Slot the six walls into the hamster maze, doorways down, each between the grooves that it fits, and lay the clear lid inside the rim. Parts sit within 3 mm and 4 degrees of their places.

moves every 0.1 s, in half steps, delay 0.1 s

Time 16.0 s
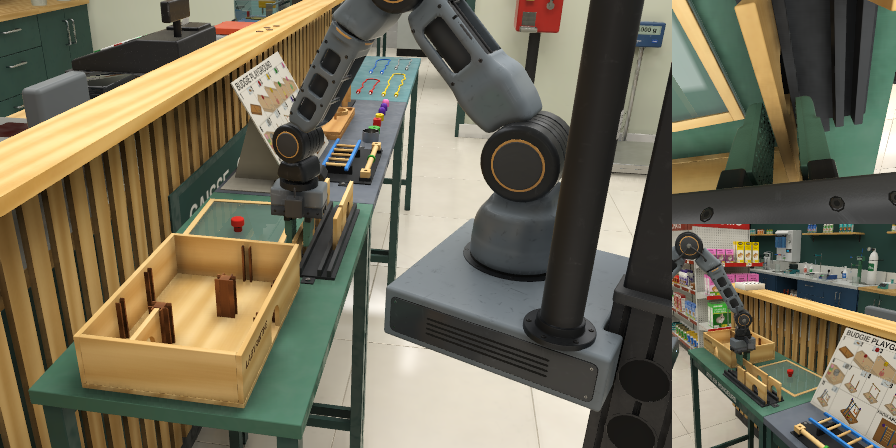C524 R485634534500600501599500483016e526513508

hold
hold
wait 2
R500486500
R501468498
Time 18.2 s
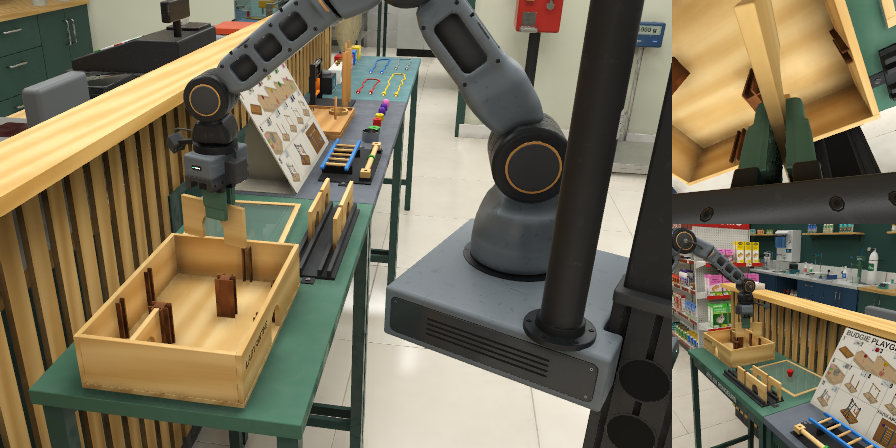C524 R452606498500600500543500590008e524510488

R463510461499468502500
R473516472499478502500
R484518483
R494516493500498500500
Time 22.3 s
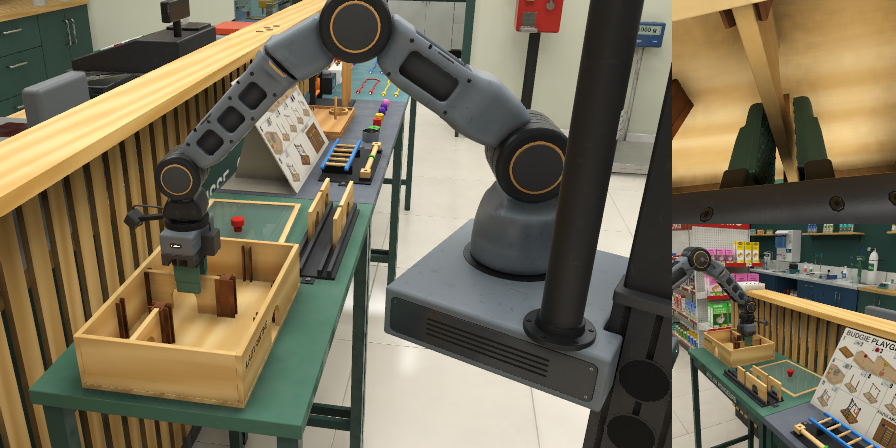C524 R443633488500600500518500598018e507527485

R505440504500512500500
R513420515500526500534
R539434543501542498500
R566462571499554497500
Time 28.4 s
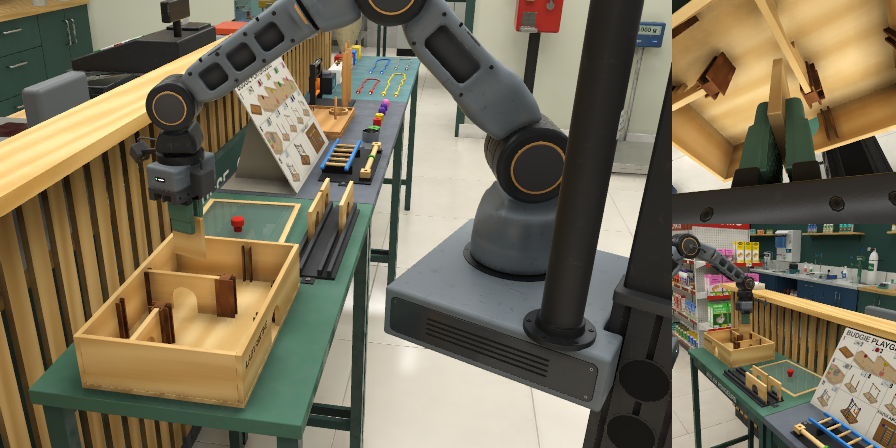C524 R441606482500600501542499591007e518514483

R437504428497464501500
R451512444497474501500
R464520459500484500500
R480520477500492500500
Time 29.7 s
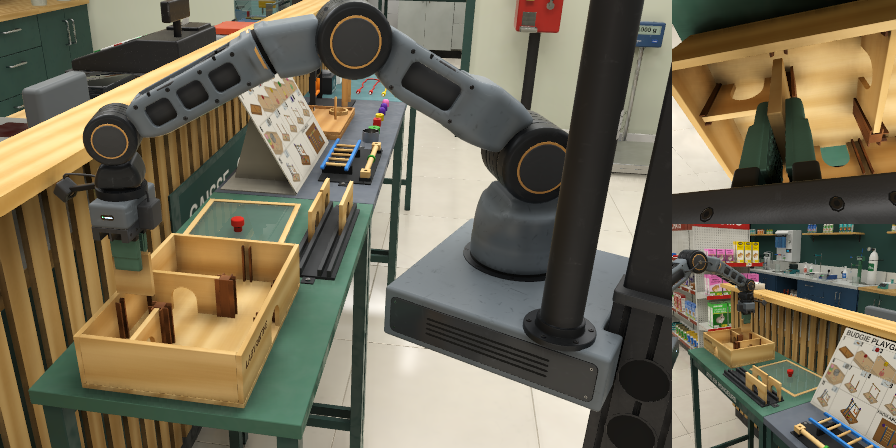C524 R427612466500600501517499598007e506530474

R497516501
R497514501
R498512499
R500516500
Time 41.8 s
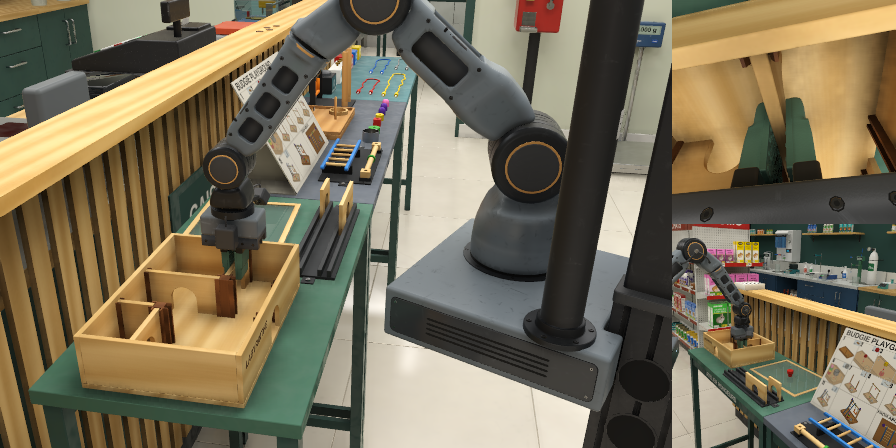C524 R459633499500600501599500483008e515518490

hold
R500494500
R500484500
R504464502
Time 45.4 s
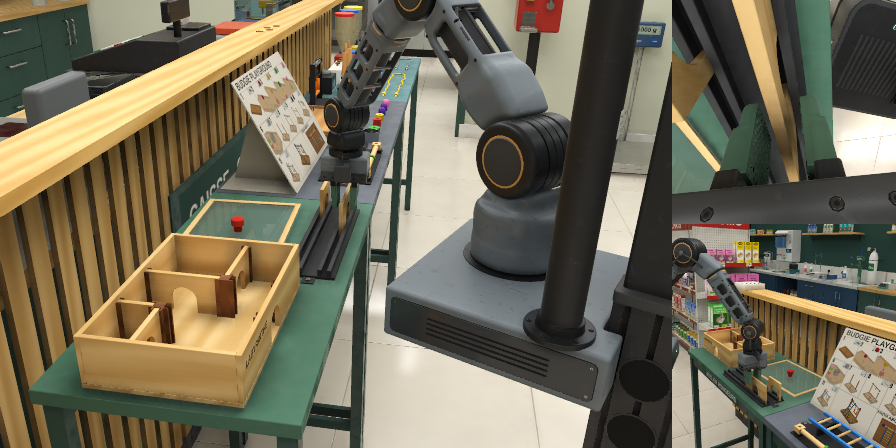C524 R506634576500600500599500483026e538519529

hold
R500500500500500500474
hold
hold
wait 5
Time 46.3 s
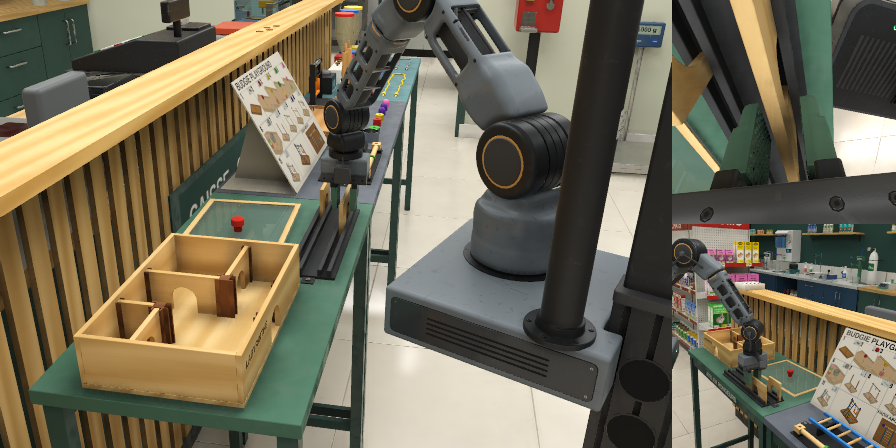C524 R506634576500600500599500483025e538519530

hold
hold
hold
hold
R500488500
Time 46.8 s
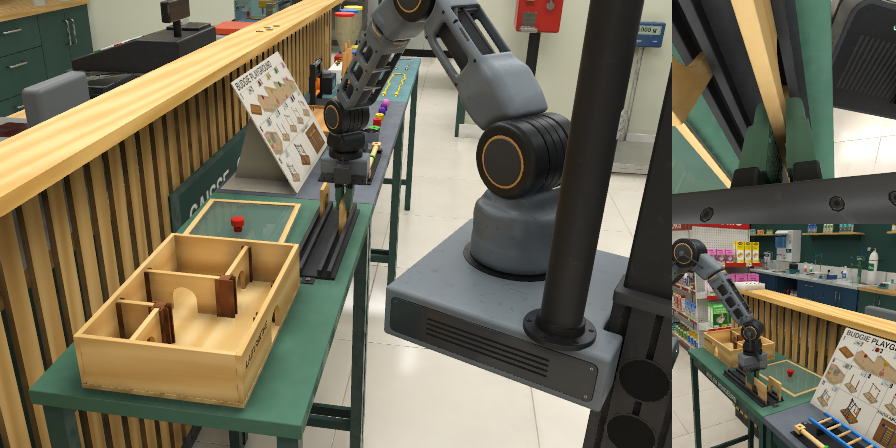C524 R506634576500600500599500483008e538519530

R500470500
R501442498
R499416497500498500500
R496398489500488500500
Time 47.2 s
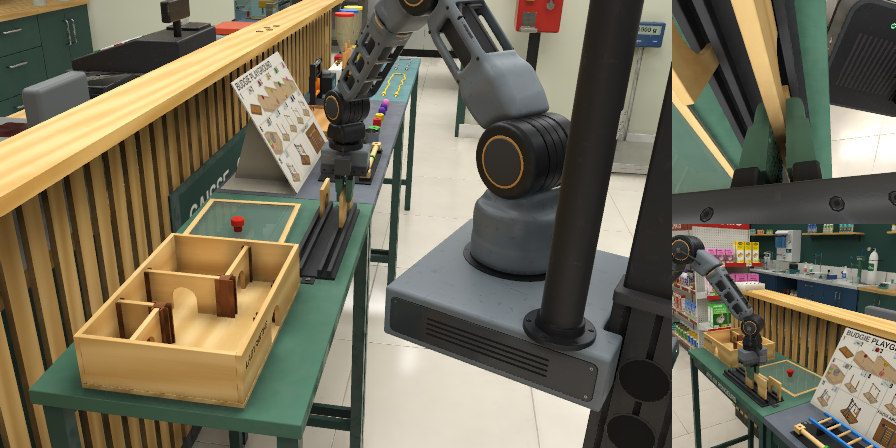C524 R506627576500600500599500483008e540516527

R491396476500476500500
R477430441500466500500
R463470405500460500500
R457494389498458499500
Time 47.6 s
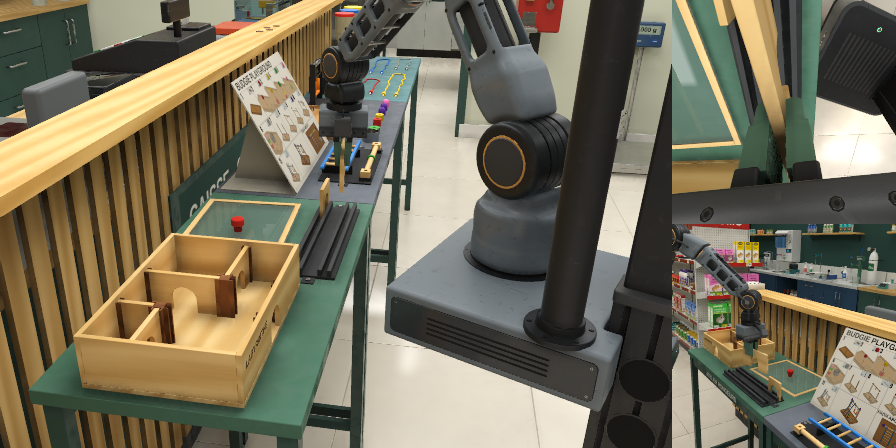C524 R504607570500600501600500499008e546506515

R456500386498458499500
R455502388500458500500
R456502386500458500500
R456502386497458501500
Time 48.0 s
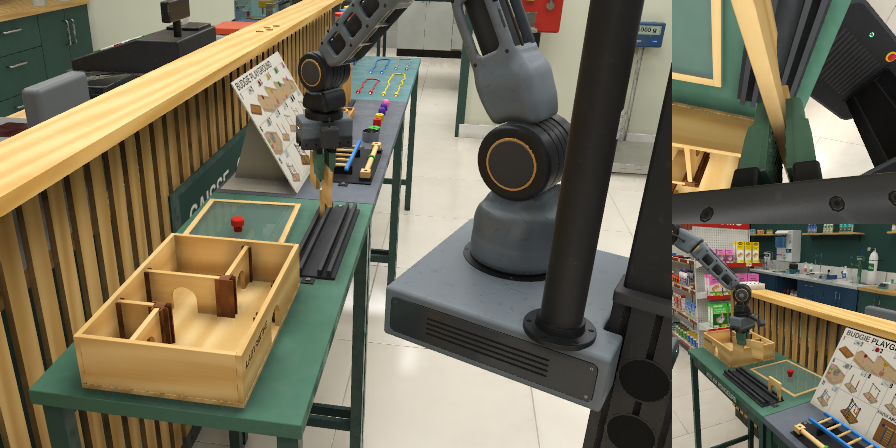C524 R494606545500600501595499531008e545501503

R454502387497456501500
R454502387498458499500
R456500386500458500500
R456500386499458502500
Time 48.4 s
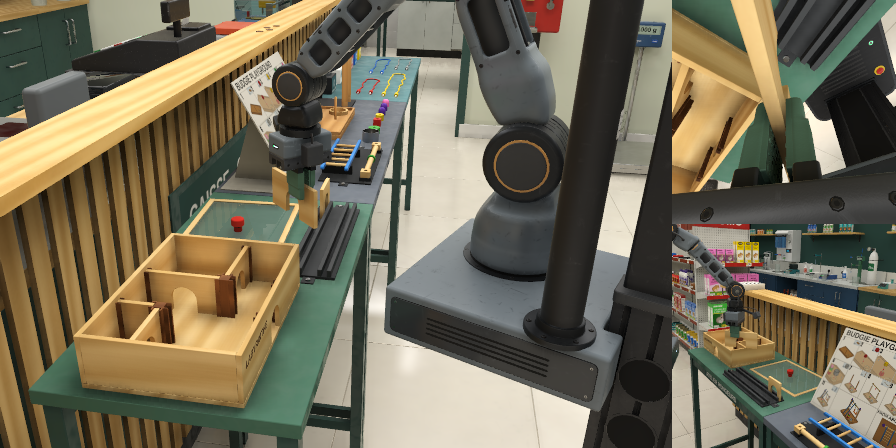C524 R484606520501600501580499560008e543500494

R454502386497458501500
R454502387498458499500
R454500387498458499500
R455500388497458501500
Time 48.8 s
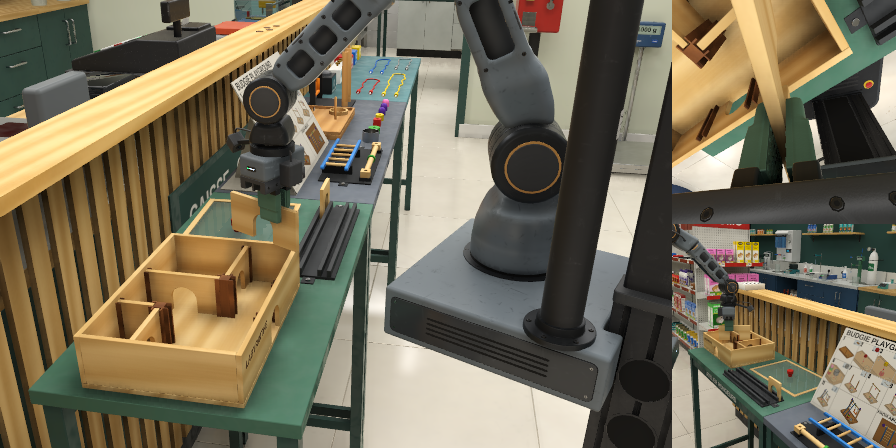C524 R475606495500600501557499582008e540500486

R456502391499460502500
R460502402499464502500
R465504415498468499500
R473512434498476499500
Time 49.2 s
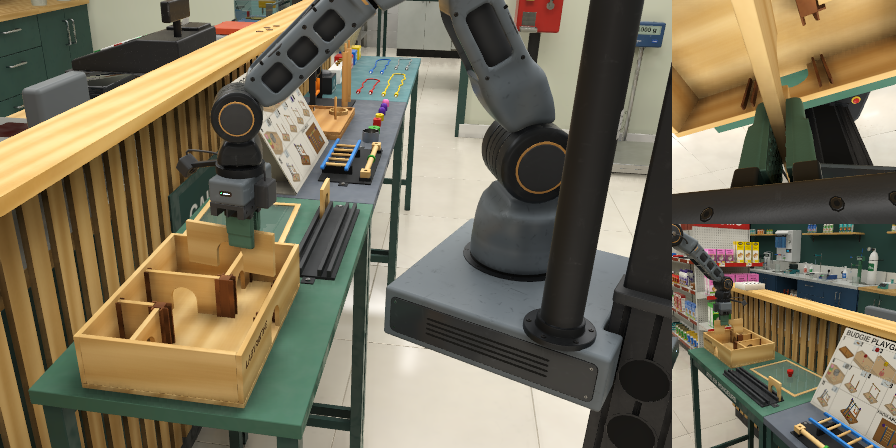C524 R466606471500600501530499596008e533503478

R480520453499486502500
R488520474499494502500
R494518488
hold
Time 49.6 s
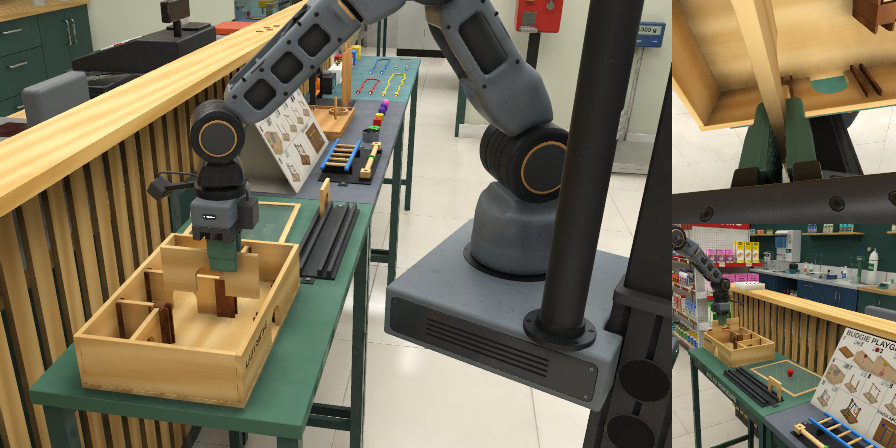C524 R462609460500600500517500598008e528507473

hold
hold
R499506502
R497512501
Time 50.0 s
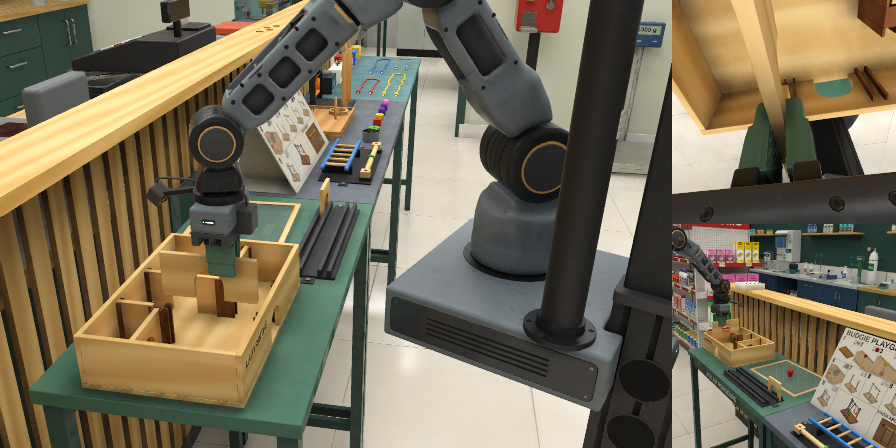C524 R461611460500600500517500598008e528508473

R498516499
R501516498
R503514499
R502512501
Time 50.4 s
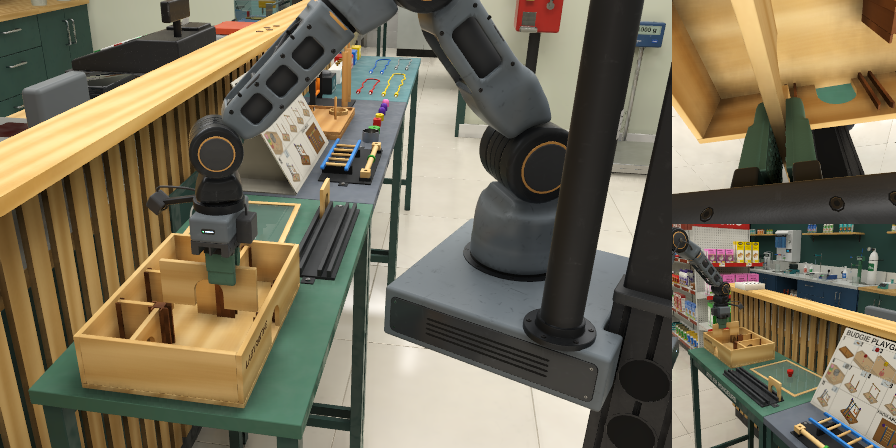C524 R461614459500600500517500598008e526509472

R502514501
R502518501
R500526500
R499534502
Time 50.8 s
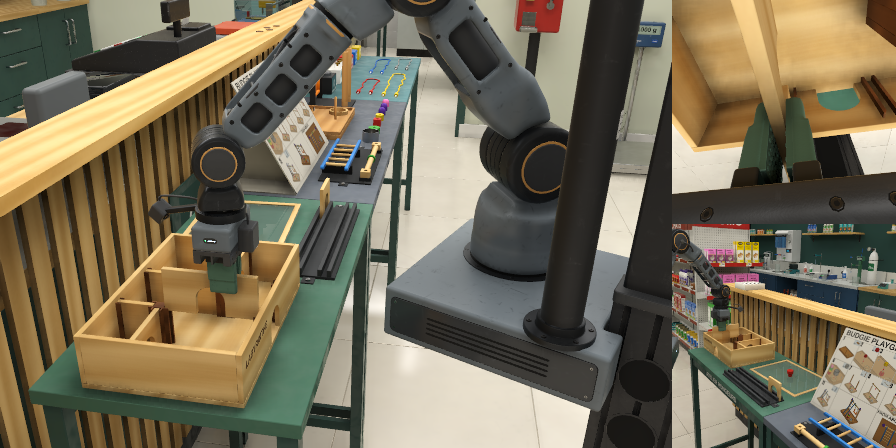C524 R462618459500600500517500598008e524510472

R499542502
R500546500
R500544500503500499500
R499538502
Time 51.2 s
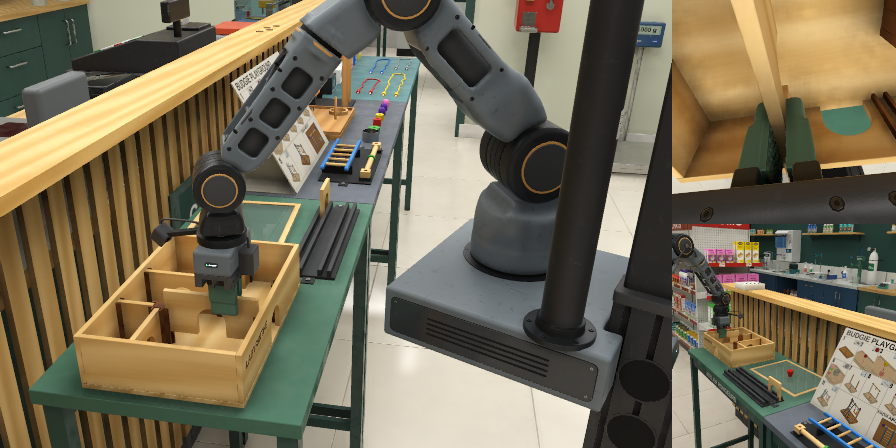C524 R461628459500600500517500599008e519514471

R499528502
R499518502
hold
R500502500
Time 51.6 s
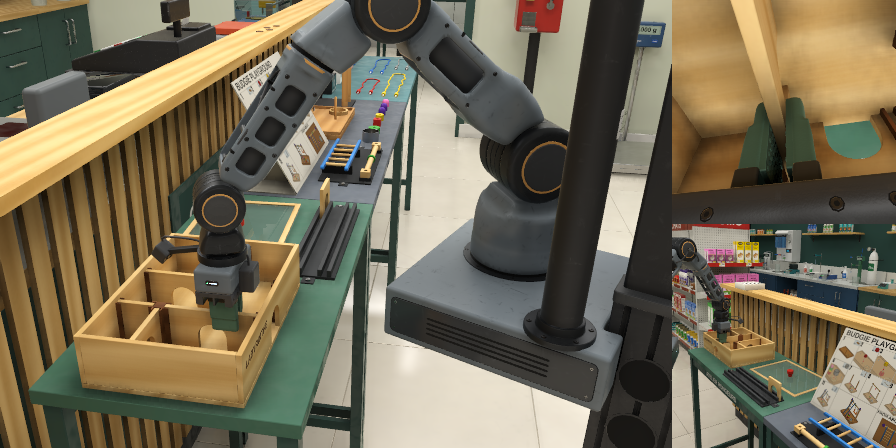C524 R461633459500600501517499599008e516518470

hold
hold
R500500500
hold
hold
hold
R500500500500500500510
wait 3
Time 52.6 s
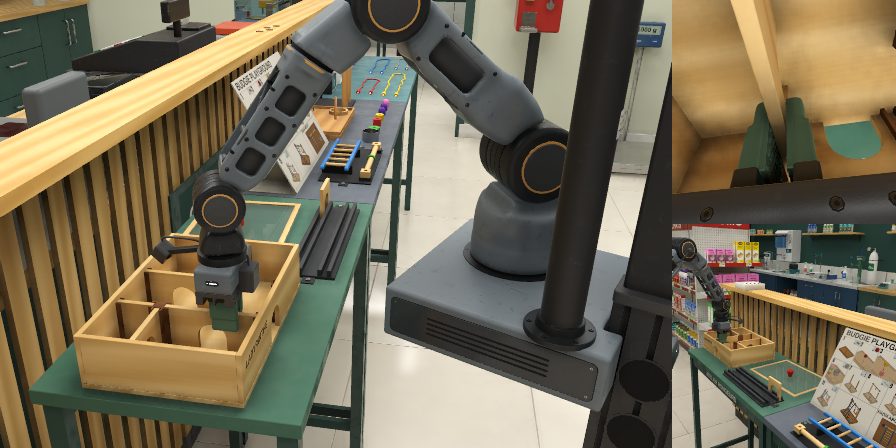C524 R461633459500600501517499599013e516518470

hold
hold
R500494500
R499480502
R502460505500504500500
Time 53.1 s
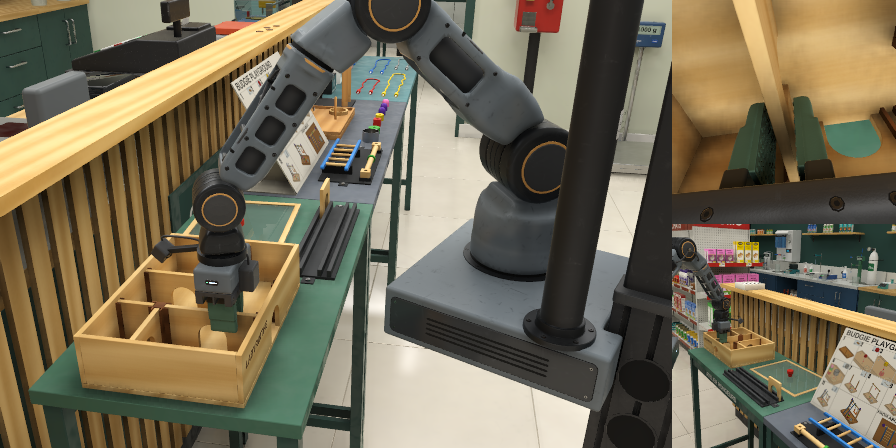C524 R461632459500600501517499599018e516518470

R506430512500512500500
R510420531500522500534
R520442571500532500500
R528472606500540500500
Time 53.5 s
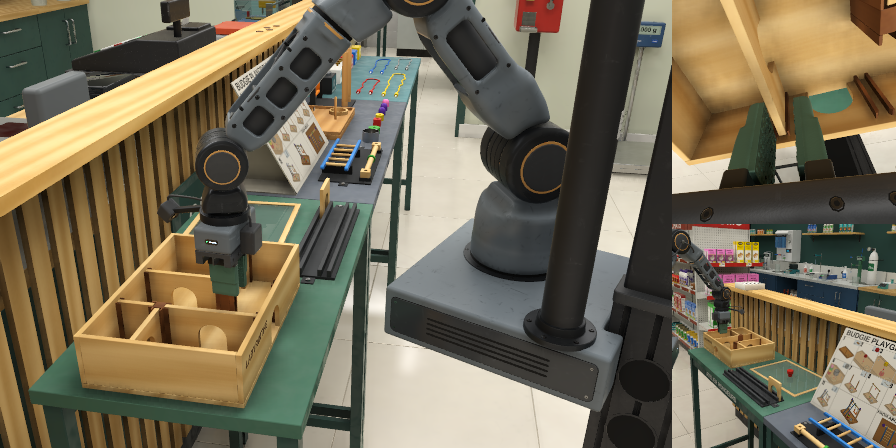C524 R463618465500600501529500596018e524510473

R533494622500542500500
R534504624500540500500
R532506625500540500500
R532508625500542500500
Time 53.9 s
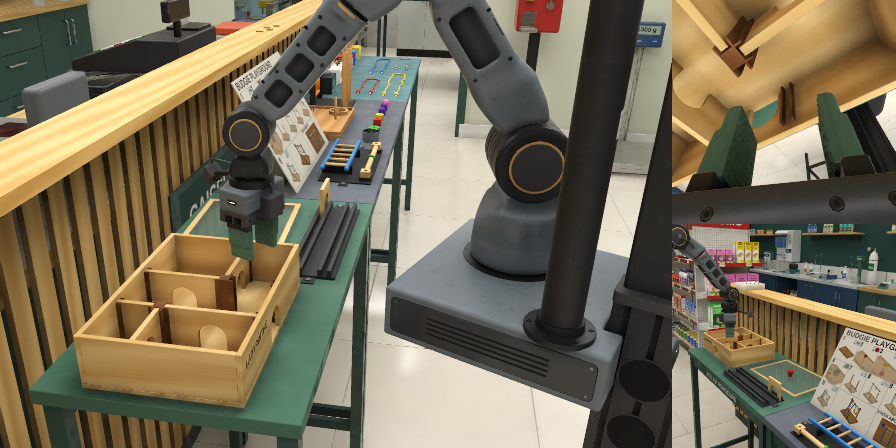C524 R470616491500600500557500582051e530506484

R533508626501542498500
R533508626503542499500
R532508625502540501500
R532506625502540501500
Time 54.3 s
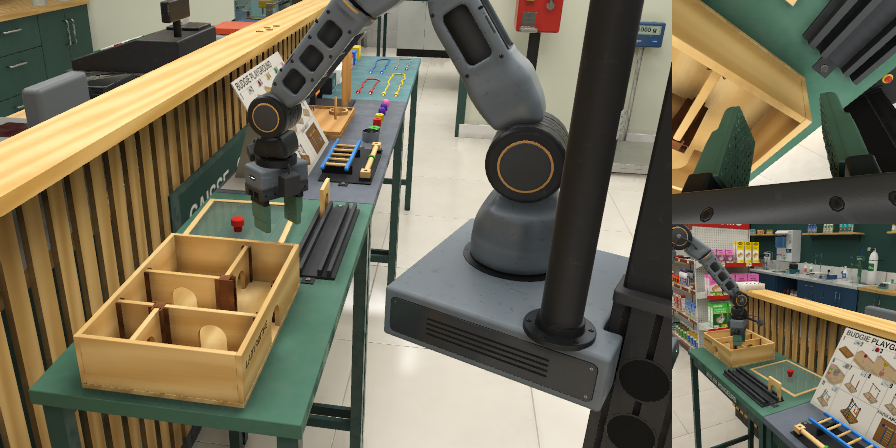C524 R477618519500600500580500560052e532506496

R532508625501540498500
R532508625501540498500
R532508625500542500500
R532506625502542501500
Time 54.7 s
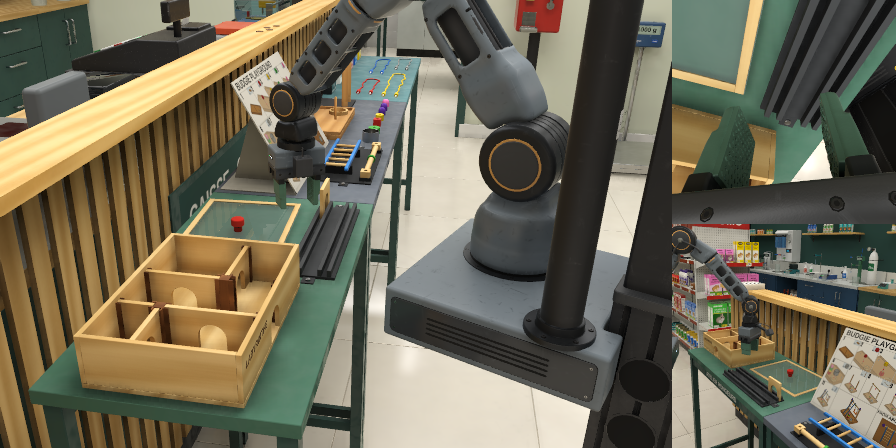C524 R484619547500600499595500532052e533509508

R532508625503540499500
R531508621503538499500
R528506610500536500500
R524506595500532500500
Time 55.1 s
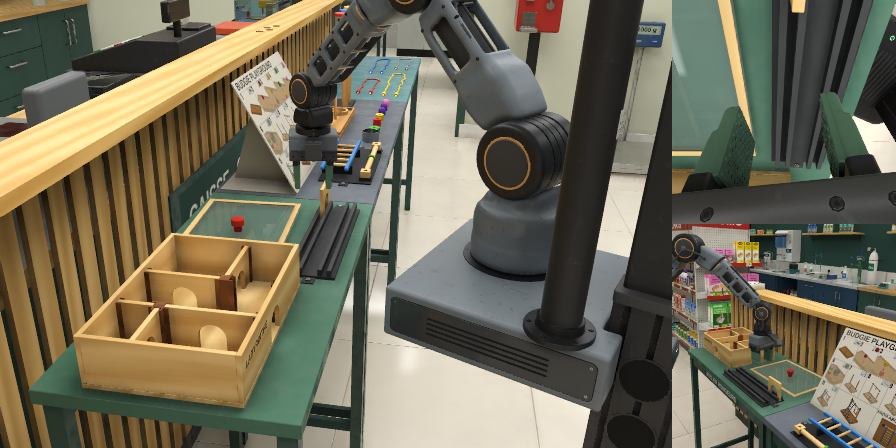C524 R491620574500600500600500502052e535515522

R520506576503524499500
R513504557503518499500
R509502537500512500500
R506502520500506500500
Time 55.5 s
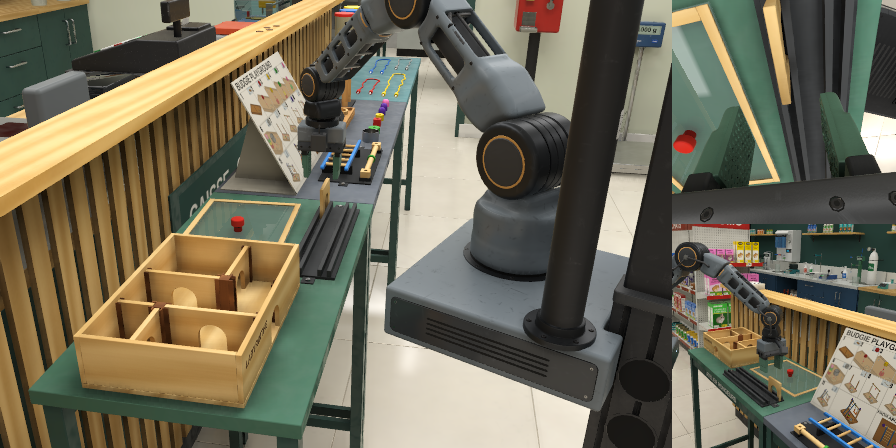C524 R494621589500600500599500485052e536522531

hold
R499500502
hold
hold
R502506505500500500474
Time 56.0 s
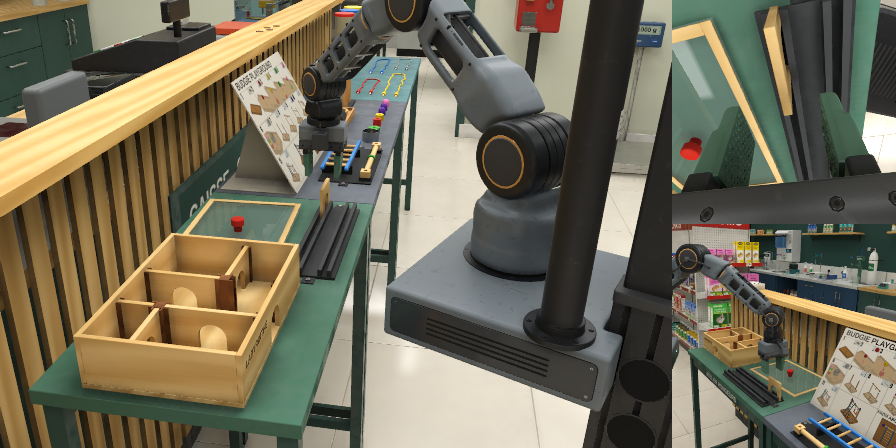C524 R495621590500600500599500483052e536524532

R503516512
R504530520
R503542521
R502542514502502501500
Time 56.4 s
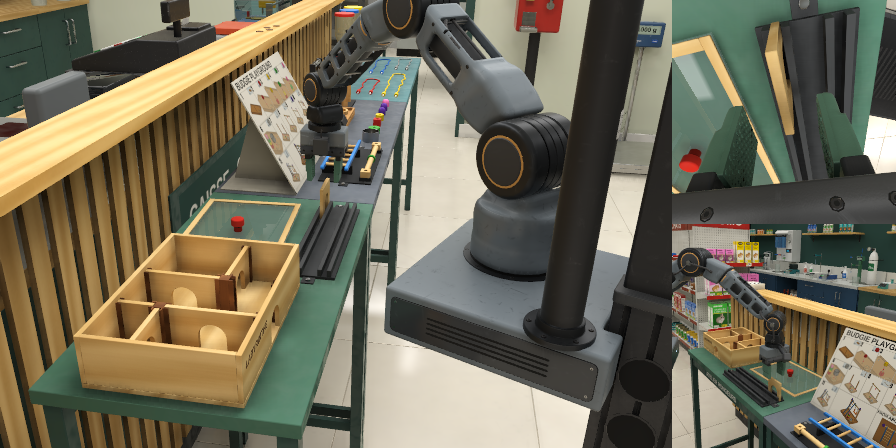C524 R496626594500600500599500483043e535527535

R501536507
R499526502
R500518500
hold
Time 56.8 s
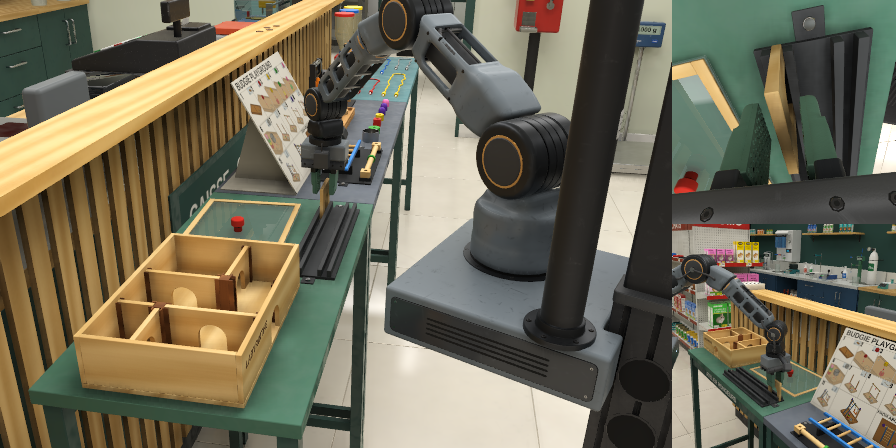C524 R496634595500600500598500482026e534532538

hold
R500500500500500500474
hold
hold
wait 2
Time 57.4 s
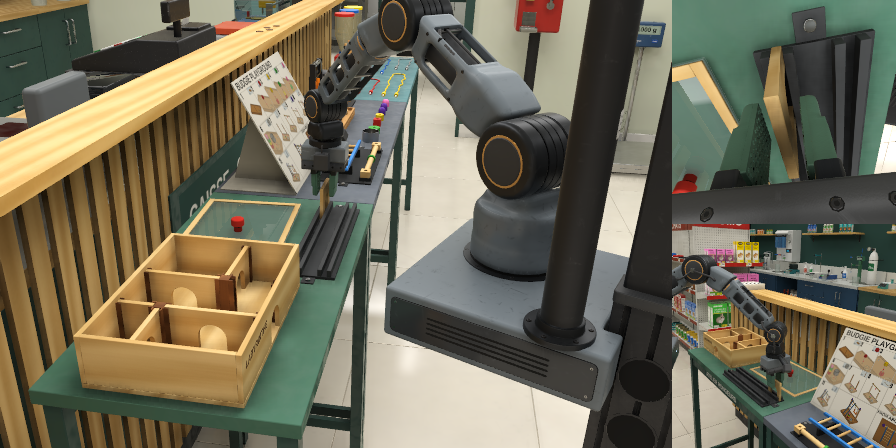C524 R496634595500600501598500482023e534532538

hold
hold
hold
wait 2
R500486500
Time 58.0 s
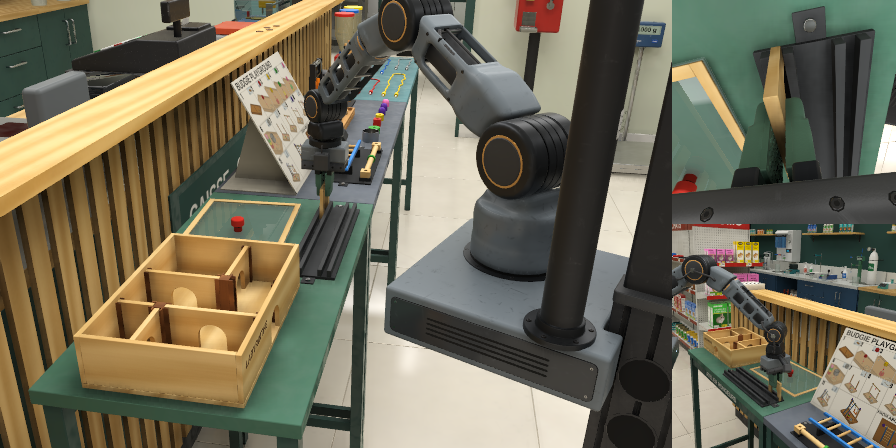C524 R496634595500600501598500482007e534532538

R500468500
R500440500
R499414497500496500500
R498396486500486500500
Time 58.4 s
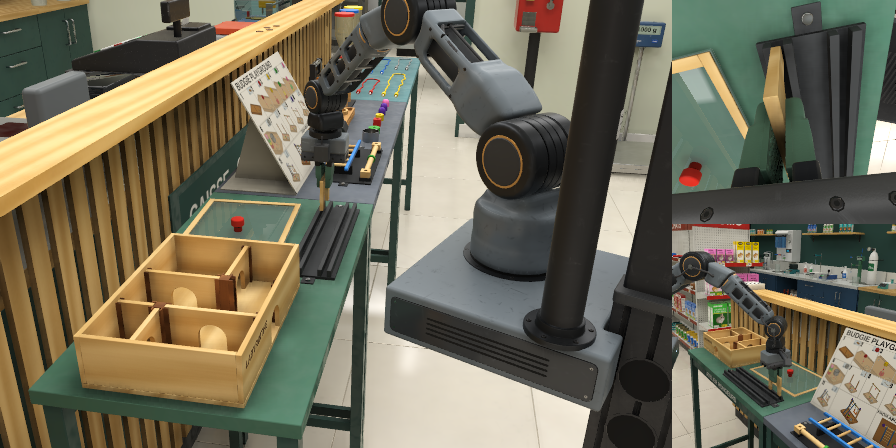C524 R496627595500600501598500482007e535528536

R493396468498474499500
R483434432498462499500
R474474399500456500500
R470496382500454500500
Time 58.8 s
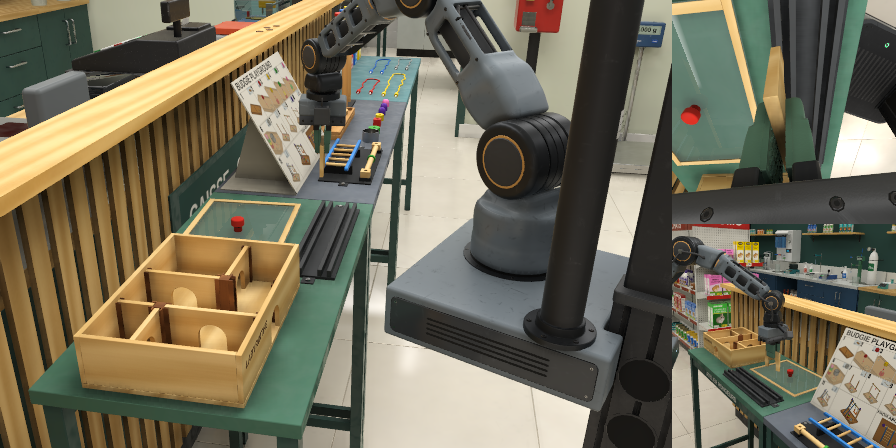C524 R494607587500600500600500501007e539516526

R469500379498452499500
R469502379498452499500
R470502380500454500500
R470500380500454500500
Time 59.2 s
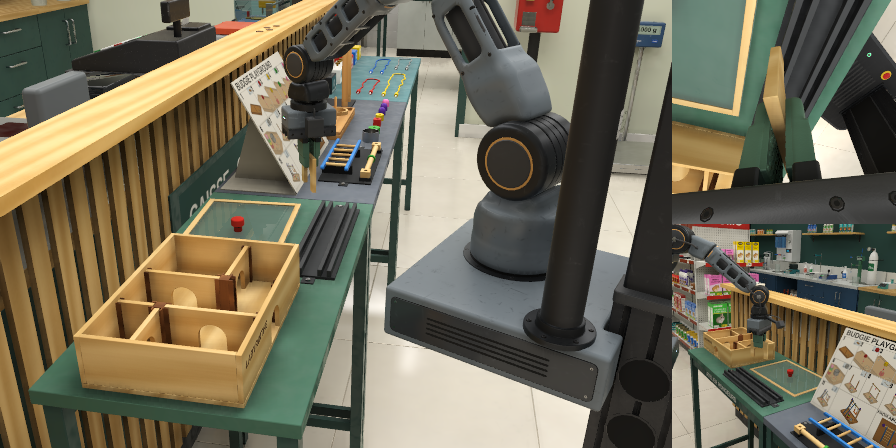C524 R487606561500600501593500537007e539508512

R469500379498454499500
R468502381497454501500
R470502382497452501500
R470500380498452499500
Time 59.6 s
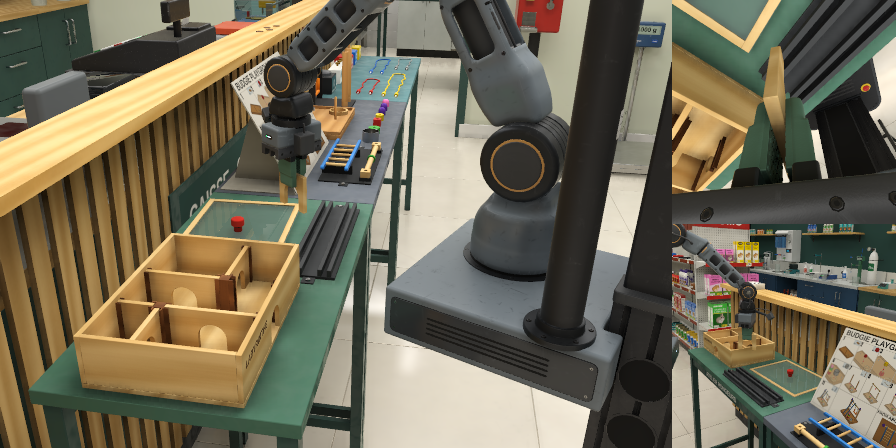C524 R480606534500600501574500567007e539503500

R469500379500454500500
R467502383499454502500
R469502384497454501500
R472500396498460499500
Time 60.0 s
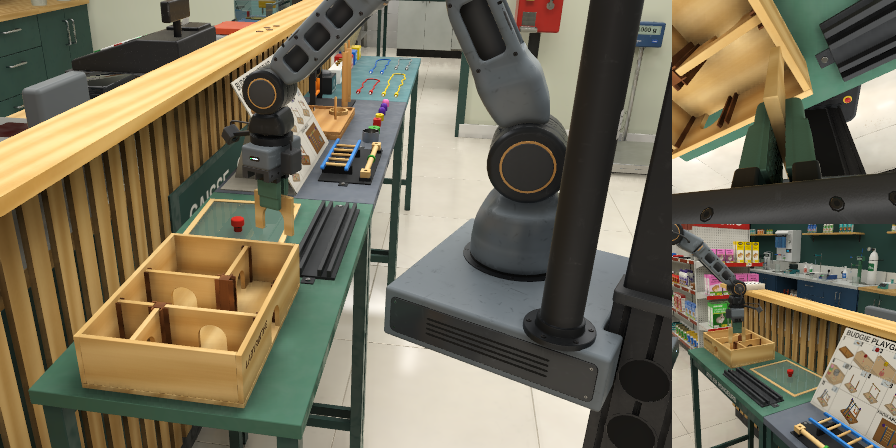C524 R474606507500600501545499589007e538502490

R476502411498466499500
R480510429498474499500
R484518448500484500500
R491520472499492502500
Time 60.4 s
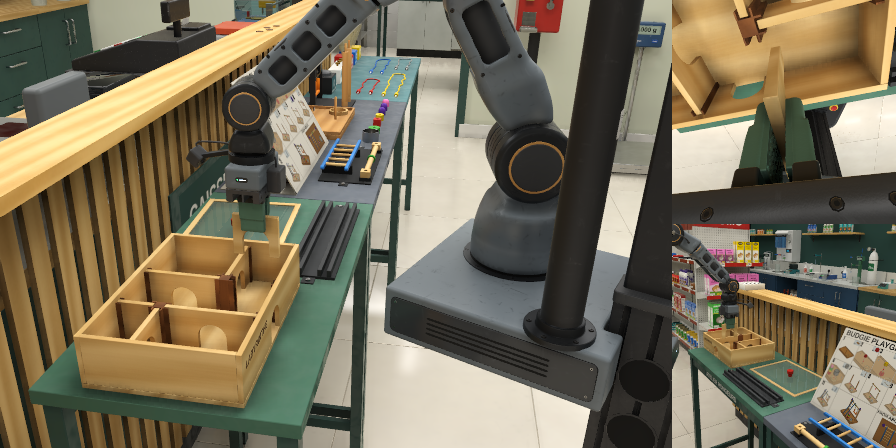C524 R469607487500600500520500598007e535503484

R496518489
hold
R500504500
R500500500
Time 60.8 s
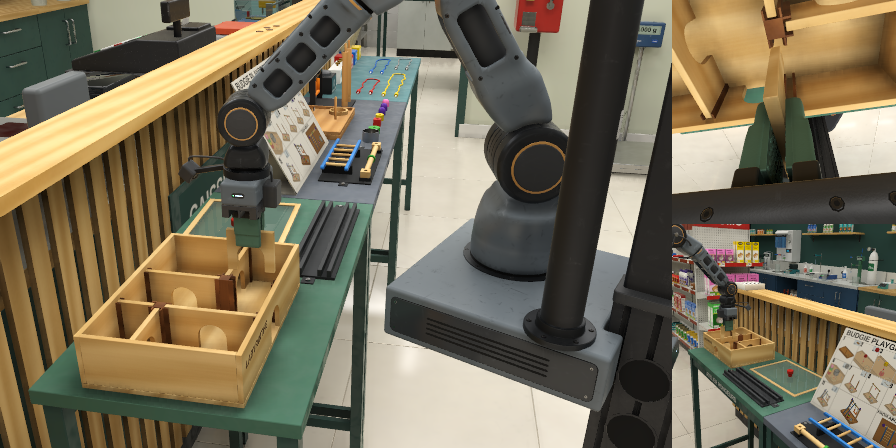C524 R468611483500600500517500599007e532504482

hold
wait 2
R499504502
R499510502501500498500
R500514500
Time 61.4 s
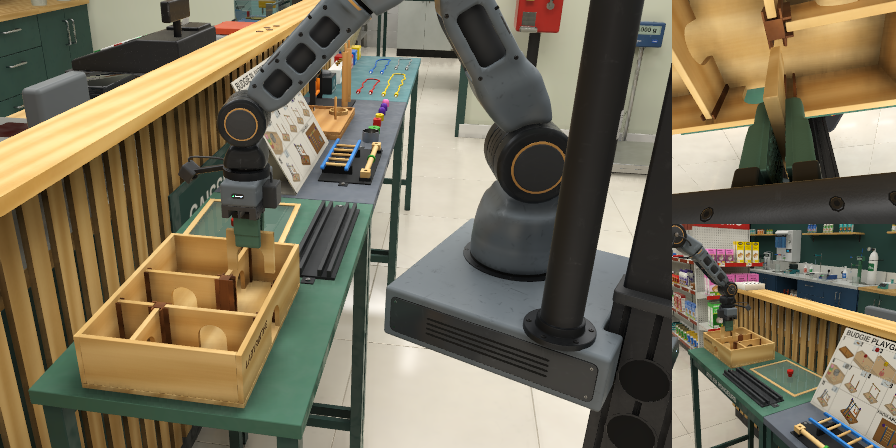C524 R468611483500600500517500599007e532504482

R501516498
R503514499
R504512502
R502514501
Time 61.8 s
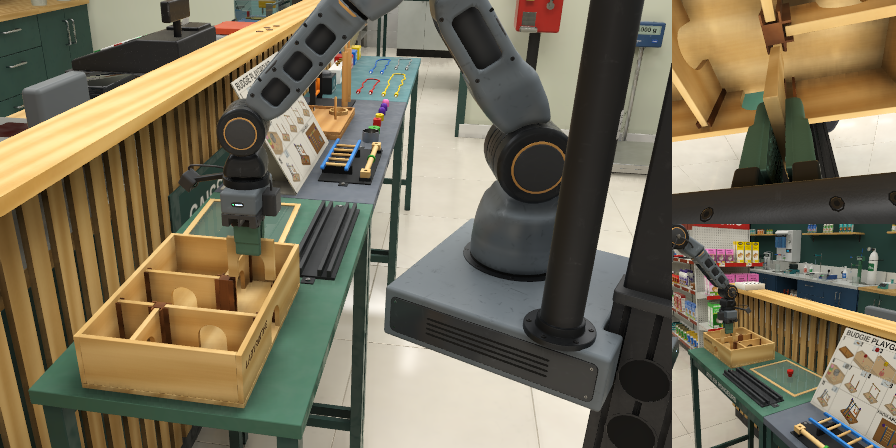C524 R468614483501600500517500599007e530505482

R500518500
R498526499
R499536502502500501500
R499542502
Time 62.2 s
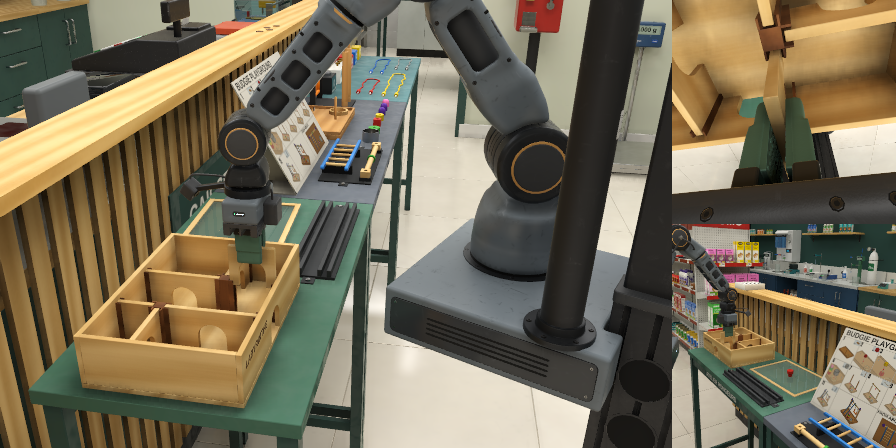C524 R468619483501600500517500599007e527507482

R500546500
R500544500
R499538502
R499526502
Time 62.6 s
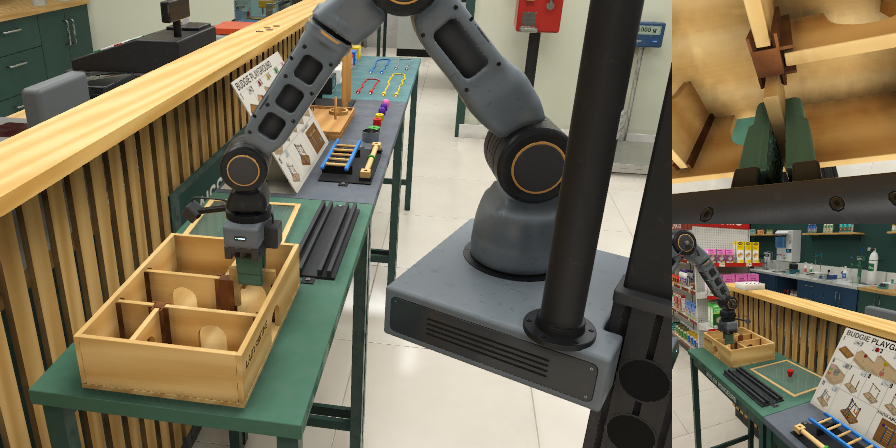C524 R468629483500600501517499599007e521512482

R500518500
R500510500
hold
hold
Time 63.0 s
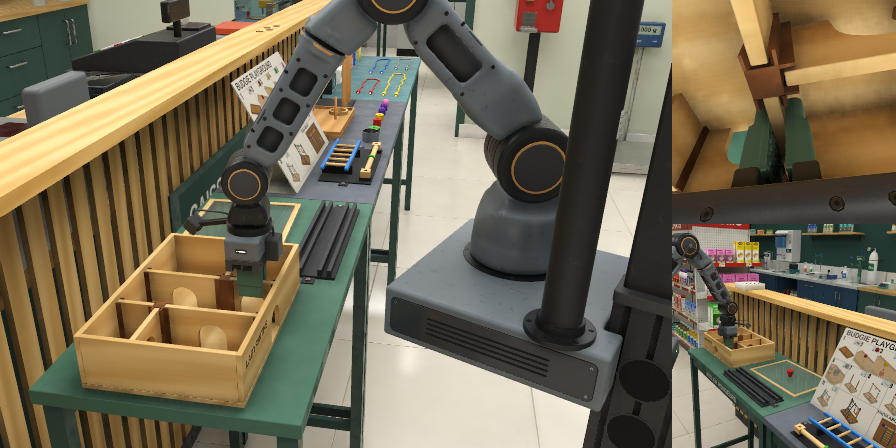C524 R468633483500600501517499599007e519514482

R500502500500500500511
hold
hold
hold
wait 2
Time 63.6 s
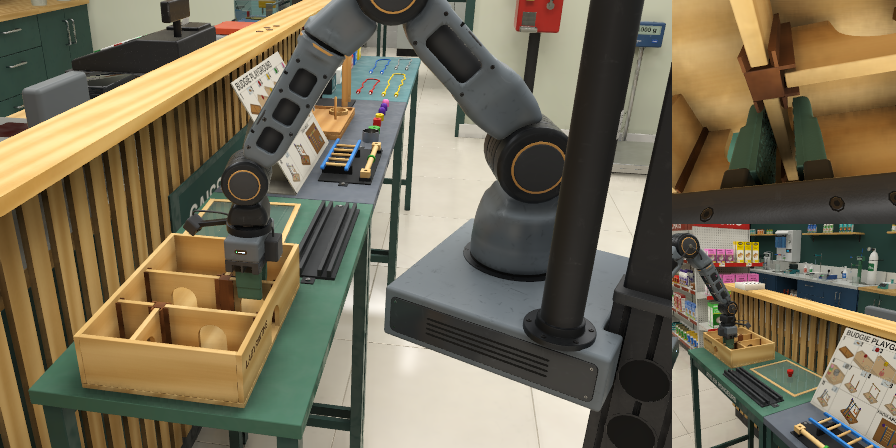C524 R468633483500600501517499599018e519514482

R500492500
R500478500
R500456504500506500500
R498430508500518500500
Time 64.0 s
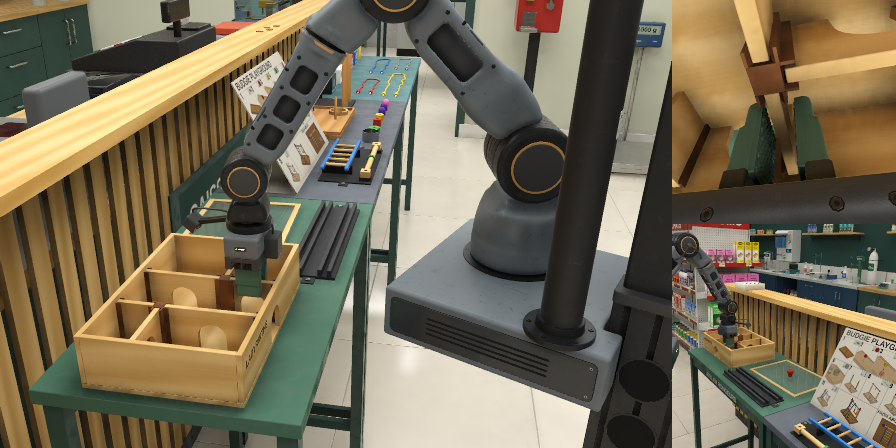C524 R468631483500600501517499599018e520513482

R494426532498534499540
R486444573498548499540
R478472602500554500540
R474494616500558500540
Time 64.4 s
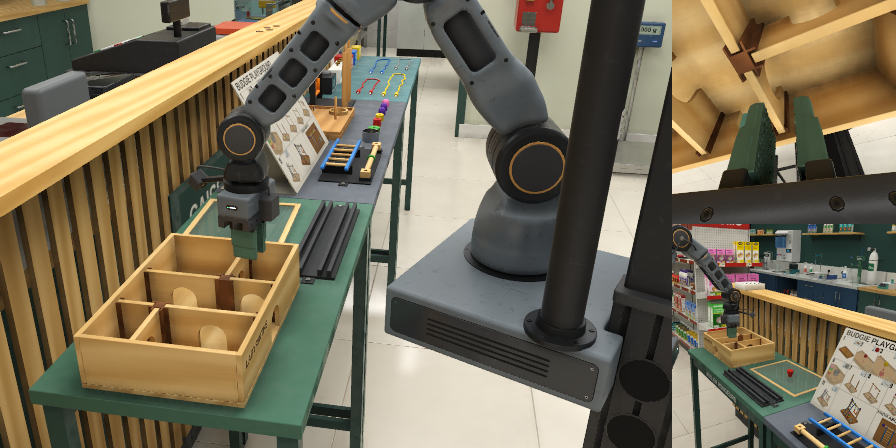C524 R466617492500600500540500592018e527507486

R475508619500558500540
R474512620500558500500
R475510619500558500500
R472510620503558499500
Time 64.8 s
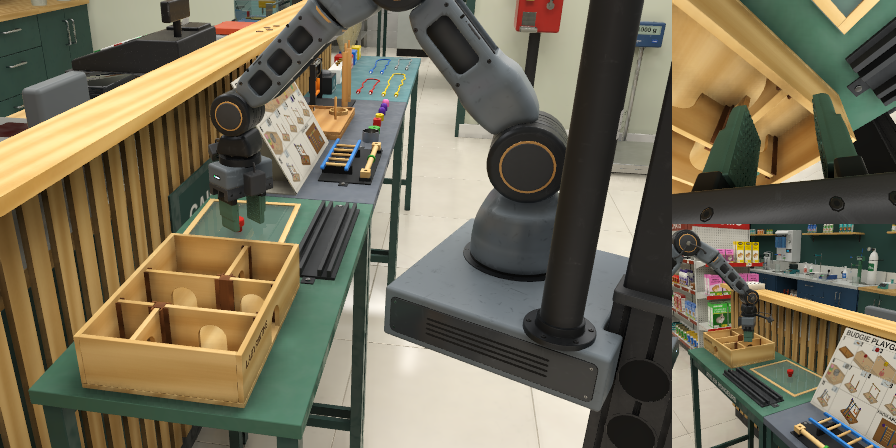C524 R460617518500600499576500565047e523512497

R472510620503558499500
R473510618502558501500
R477510611501554503500
R478510598500546500500
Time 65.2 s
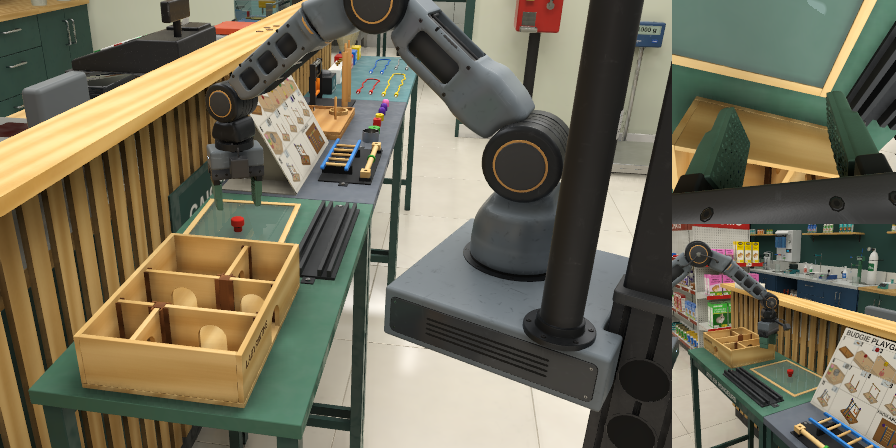C524 R455619544500600500597500526060e518522510

R482508580500538500500
R485506564502530501500
R489504546502522501500
R493504530500514500500
